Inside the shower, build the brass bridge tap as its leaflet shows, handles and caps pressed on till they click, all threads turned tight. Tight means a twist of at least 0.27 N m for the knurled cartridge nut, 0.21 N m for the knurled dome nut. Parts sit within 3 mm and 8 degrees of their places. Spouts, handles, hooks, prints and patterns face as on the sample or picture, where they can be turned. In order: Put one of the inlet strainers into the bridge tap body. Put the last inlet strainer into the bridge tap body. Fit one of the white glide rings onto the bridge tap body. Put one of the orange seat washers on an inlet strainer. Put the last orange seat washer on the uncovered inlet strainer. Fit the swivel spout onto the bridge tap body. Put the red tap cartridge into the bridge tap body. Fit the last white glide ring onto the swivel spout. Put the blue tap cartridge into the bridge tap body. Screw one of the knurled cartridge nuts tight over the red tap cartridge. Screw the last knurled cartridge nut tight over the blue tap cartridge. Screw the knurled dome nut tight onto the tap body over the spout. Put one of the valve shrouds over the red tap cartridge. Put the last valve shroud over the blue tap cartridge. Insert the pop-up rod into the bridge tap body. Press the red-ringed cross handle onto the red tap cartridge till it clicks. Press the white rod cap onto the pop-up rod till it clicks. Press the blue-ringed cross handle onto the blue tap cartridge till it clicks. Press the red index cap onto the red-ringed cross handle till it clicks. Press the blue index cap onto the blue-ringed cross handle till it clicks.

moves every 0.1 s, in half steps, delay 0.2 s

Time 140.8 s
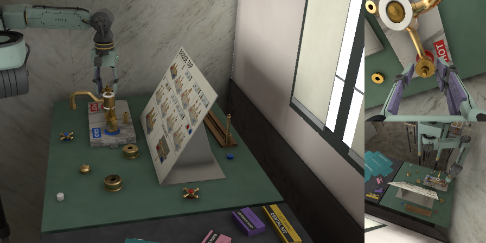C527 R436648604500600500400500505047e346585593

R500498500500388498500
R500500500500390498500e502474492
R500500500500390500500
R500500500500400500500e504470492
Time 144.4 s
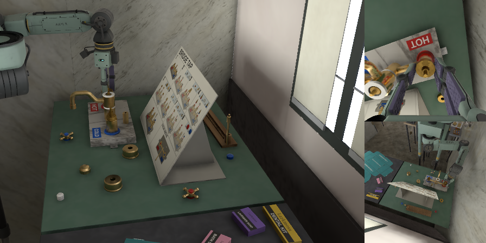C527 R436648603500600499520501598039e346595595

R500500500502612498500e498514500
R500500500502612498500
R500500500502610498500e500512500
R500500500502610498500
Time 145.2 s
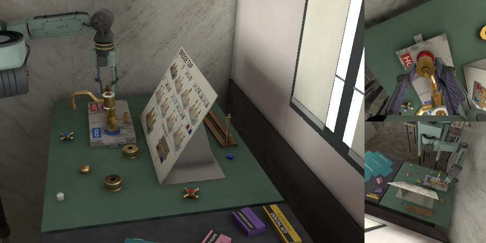C527 R436648604499600500597501478039e347600596

R500500500500608498500
R500500500500612500500e500508502
R500500500500604500500
R500500500500566500500
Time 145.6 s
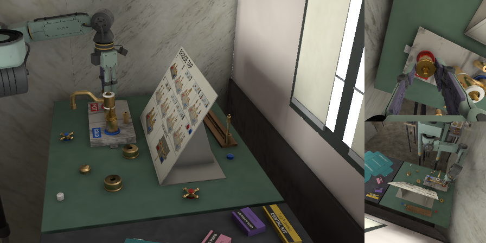C527 R436648604500600500551501414039e347603596

R500500500500528500500
hold
hold
R500500500500498500510
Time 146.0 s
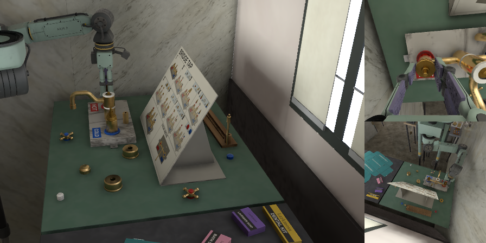C527 R436648604500600500514501401039e347604596

R500500500500500500508
hold
hold
R500500500500492500500
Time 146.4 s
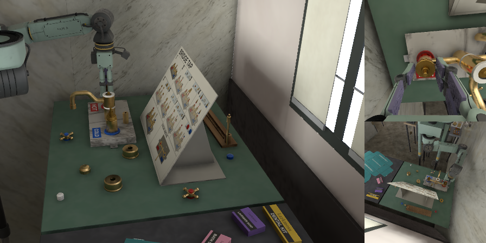C527 R436648604500600500514500401047e347604596

R500500500500456500500e498492500
R500500500500416500500
R500498500500396500500e496490500
R500498500500392498500
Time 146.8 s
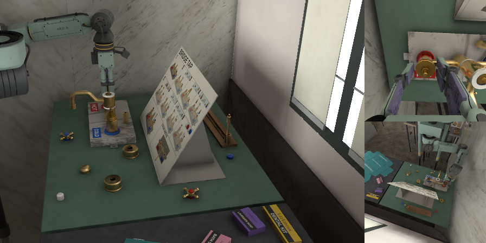C527 R436648604500600501534501406047e347604596

R498500500500390498500e496486498
R500502498498390500500
R500500500498388500500e498484500
R500500500500390500500
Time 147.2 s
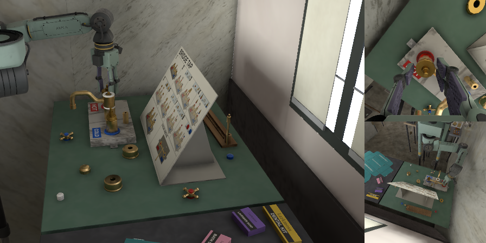C527 R436648604500600501590500456047e347602596

R500500500500392500500e496484498
R500500500500390500500
R500500500500388500500
R500498500500390500500e496484498
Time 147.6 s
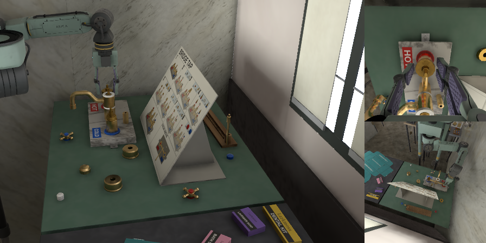C527 R436648603500600500594500533047e346599596

R500500500500392500500
R500500500500392500500e498482498
R500500500500390498500
R500500500500390500500e498484498
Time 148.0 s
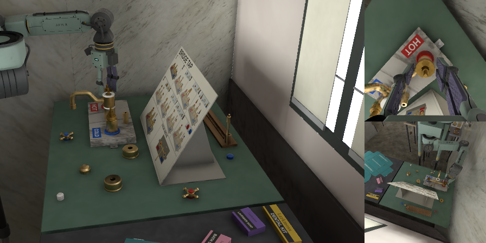C527 R436648604500600500552500585047e346596595

R500500500500390500500
R502500500500390500500e500480498
R500500500500392498500
R500500500500390498500e500480496
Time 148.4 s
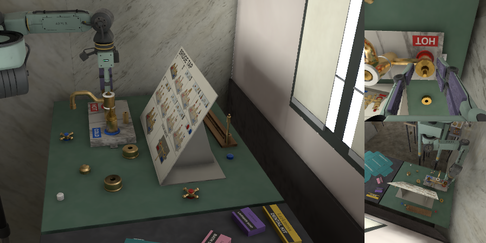C527 R436648604500600501467499594047e346593595

R500500500498390500500
R500500500498390500500e500476496
R500500500500390500500
R498500500500398500500e498474494
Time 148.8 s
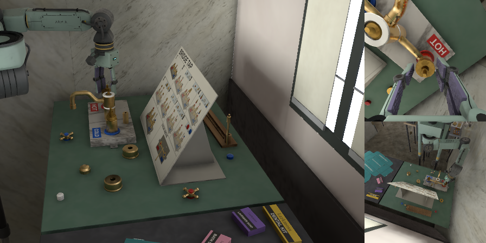C527 R436648603500600500410500543047e346589594

R500500500500436500500
R500500500500474498500
hold
R500500500500500500484
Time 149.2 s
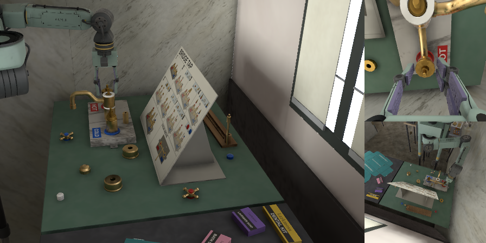C527 R436648603500600500401500486047e346585593

hold
hold
hold
hold
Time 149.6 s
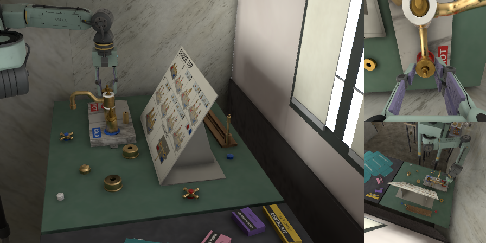C527 R436648603500600500401500485039e346585593

hold
hold
hold
hold
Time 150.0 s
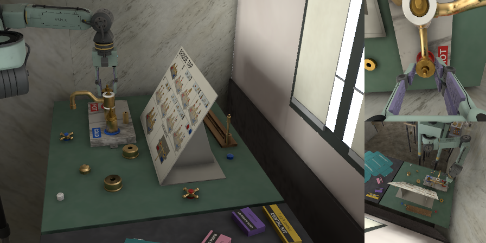C527 R436648603500600500401500485039e346585593

hold
R500500500500544500500
R500500500500588500500
R500500500500608500500e500520504
R500500500500606500500
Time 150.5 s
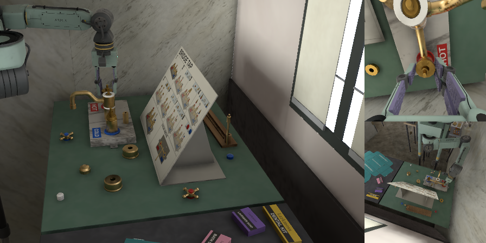C527 R436648603500600500400500506039e346586594

R500500500500606500500
R500500500500610500500e502520504
R500500500502610500500
R500500500502610500500e500516502
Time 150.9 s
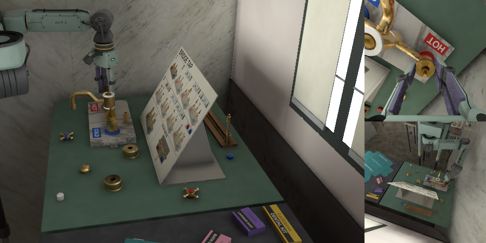C527 R436648603500600500432500574039e346591594

R500500500502610500500
R500500500502608500500e502514502
R500500500502608500500
R500500500502606500500e500510502
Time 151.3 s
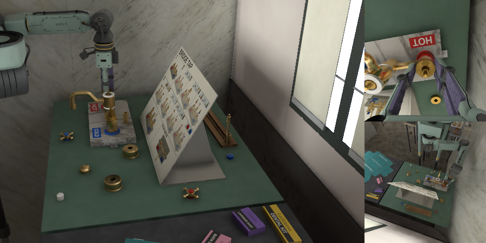C527 R436649603500600500505500600039e346595595

R500500500502610500500
R500500500502610500500e498508500
R500500500502610500500
R500500500500606500500
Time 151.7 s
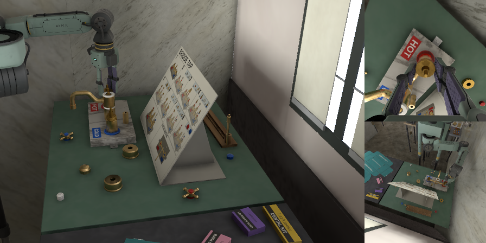C527 R436649603500600500573500568039e346597595

R500500500500606500500e500512502
R500500500500608500500
R500500500500610500500e498508500
R500500500500608500500
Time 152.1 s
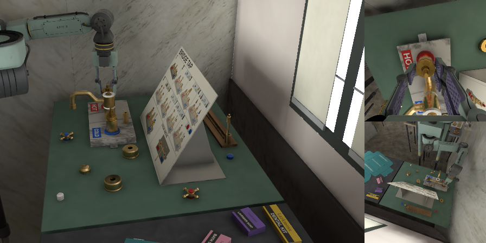C527 R436649603500600500600500497039e347600596

R500500500500608500500e498510500
R500500500500600500500
R500500500500566500500
hold
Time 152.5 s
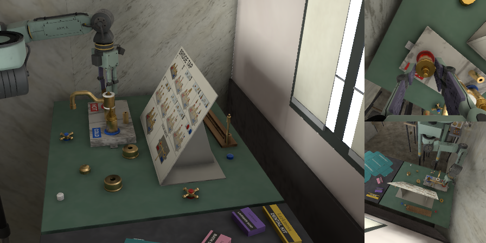C527 R436649604500600500570500428039e347603596

hold
R500500500500500500500
R500500500500500500510
R500500500500500500508
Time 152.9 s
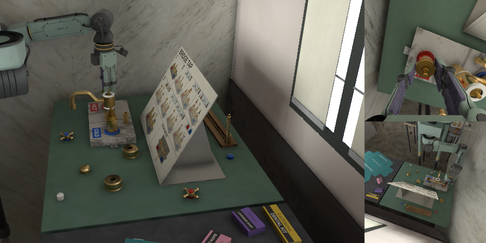C527 R436649604500600500554500416039e347604596

hold
hold
R500500500500494500500
R500500500500458500500e498494500
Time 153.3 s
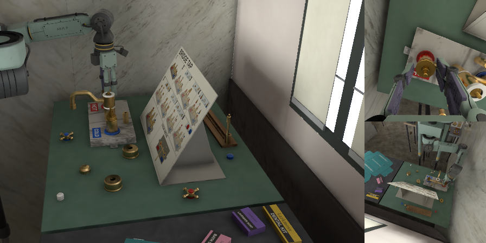C527 R436649604500600500554500416047e347604596

R500500500500420500500
R500500500500400500500e496486500
R500500500500398500500
R500498500500398500500e494484498
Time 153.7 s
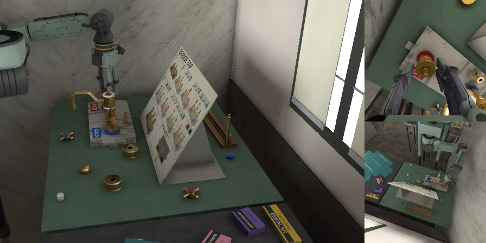C527 R436649604500600500581500442047e347603596

R500500498500396498500
R500500500500396500500
R500498500500396500500e498486500
R500500500500394500500
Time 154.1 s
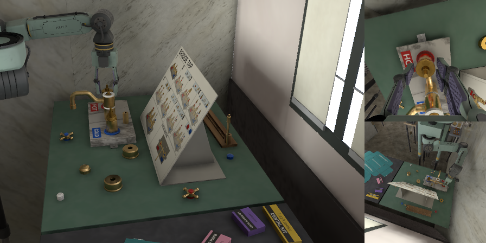C527 R436649603500600500599500512047e346600596

R500500500500398498500e496484498
R500502500500396500500
R500500500500396500500e500484498
R502500500500394500500
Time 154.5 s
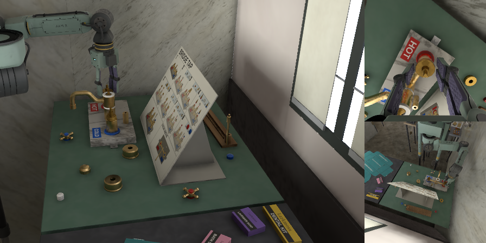C527 R435649603500600500565500576047e346598595

R500500500500402500500e498486498
R500498500500438498500
hold
hold
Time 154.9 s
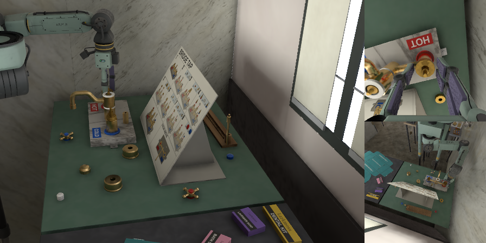C527 R436649604500600501499499600047e346595595

R500500500500500500484
hold
hold
hold
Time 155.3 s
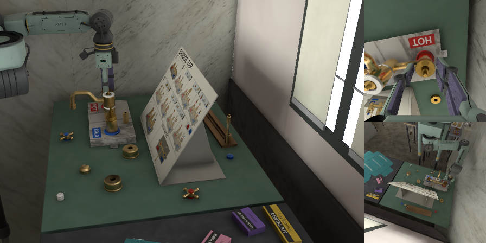C527 R436649603500600501495499600043e346595595

hold
hold
hold
hold
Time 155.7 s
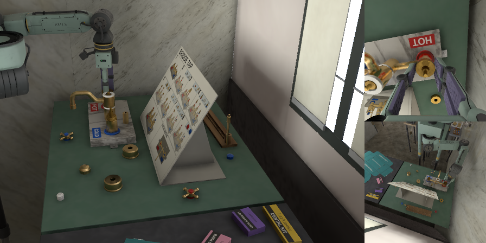C527 R436649603500600501495499600039e346595595

hold
hold
R500500500500542500500
R500500500500584502500e500508502
R500500500500604502500
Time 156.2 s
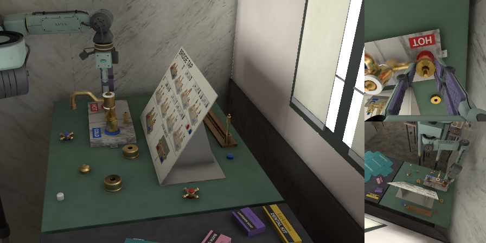C527 R436649603500600501495500600039e346595595

R500500500500602502500e504512504
R500500500500604500500
R500500500500602500500e506512502
R500500500500478500500
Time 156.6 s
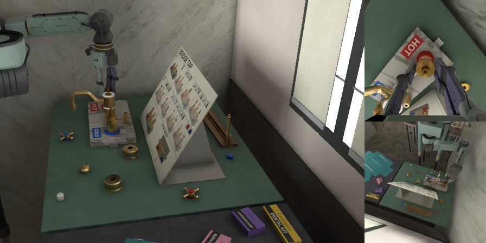C527 R435649603500600500565500576039e346597595

hold
hold
hold
R500500500500498500500
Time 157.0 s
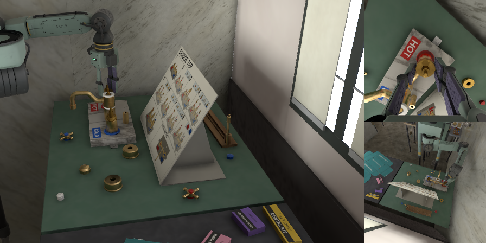C527 R436649603500600500565500576039e346599595

R500498500500502500490
R500496500500518500500e498494500
R500496500500538500500
R500496500500548500500
R500496500500546500500
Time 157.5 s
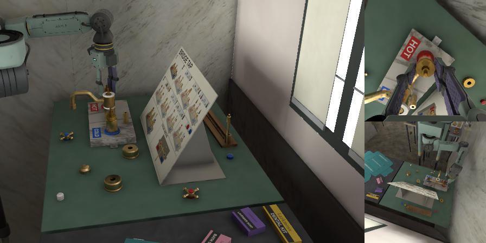C527 R436649603500600500570500571039e346598595

R500496500500532500500
hold
hold
R500500500500500500500
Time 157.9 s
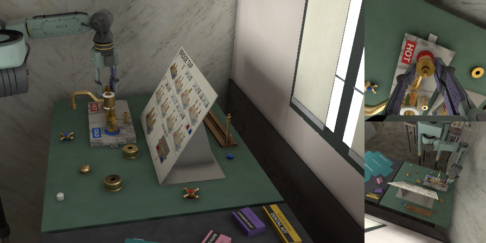C527 R436649603500600500584500554039e346600595

hold
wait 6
R500498500500504500511
R500496500500508500500
R500496500
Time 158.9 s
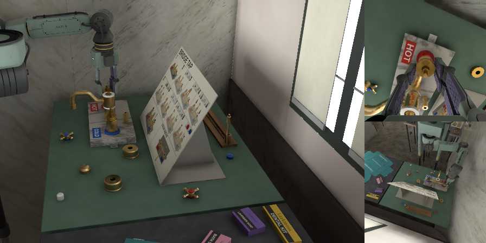C527 R436649603500600500584500554039e346600596

R500498500
hold
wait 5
R500504500
hold
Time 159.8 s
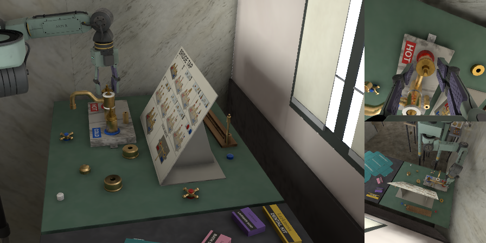C527 R435648603500600500586500551050e346600596

R500504500
hold
R500500500
hold
R500490500
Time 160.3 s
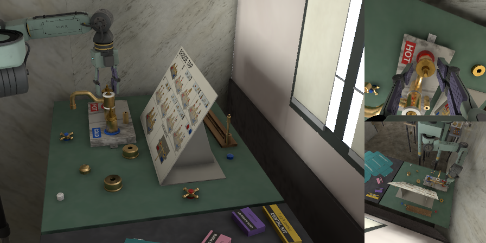C527 R435649603500600500586500551050e346600596

R500478500
R500462500
R500452500500500502503e500456498
R508454502500492500500e508448500
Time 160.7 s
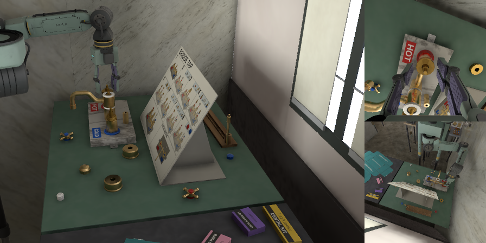C527 R436645603500600500586500551050e346599596

R518462507500478500500
R541474516500460500500
R569486525500444500500
R591506534500432500500e585478526
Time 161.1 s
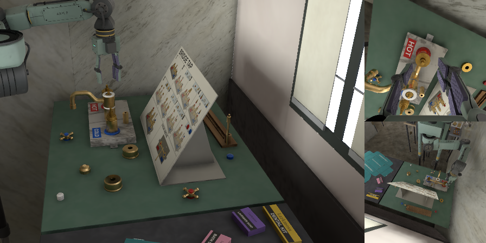C527 R437637604500600500582500557053e348591596

R598526538500424500500
R597542536502420500500
R599554532502416500500
R591564526502420498500e586518512
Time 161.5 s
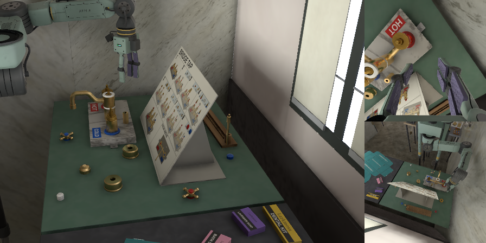C527 R457639611500600499541501591053e365587601

R585570520502422498500e580522507
R565568513502432498500e562526505
R546560506500446498500e540526502
R524546503500468498500e520522503
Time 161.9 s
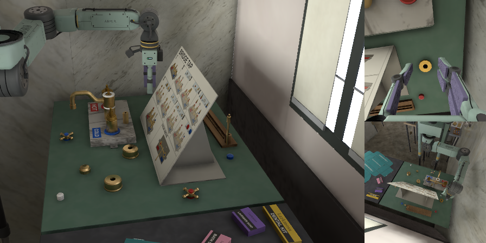C527 R473650616499600500492500600053e384591603

R508532502502486498500
R500520500
R498510500
hold
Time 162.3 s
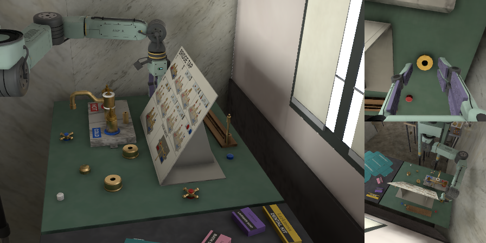C527 R479660617500600500466500594053e390595604

hold
R502510498500482500500
R502522498500466500500
R502530498500472500500
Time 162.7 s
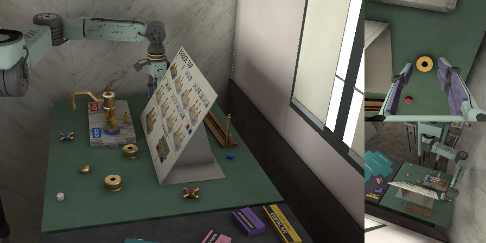C527 R479661617500600500465500594053e390596604

R500528500500488500479
R500516500
R500506500
hold
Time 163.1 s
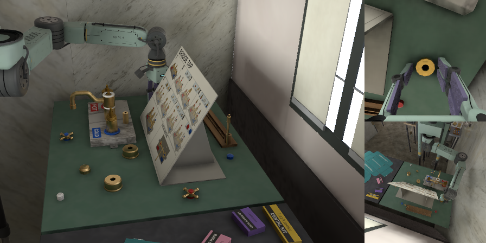C527 R480667616500600500450500587049e390599604

hold
hold
hold
R500500500500500500490
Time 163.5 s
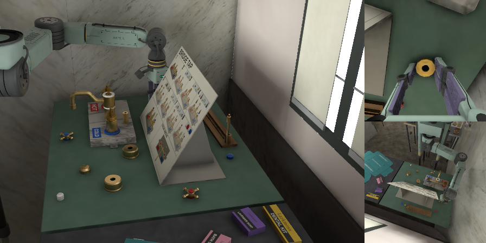C527 R480667616500600500450500587039e390599604

hold
hold
hold
hold
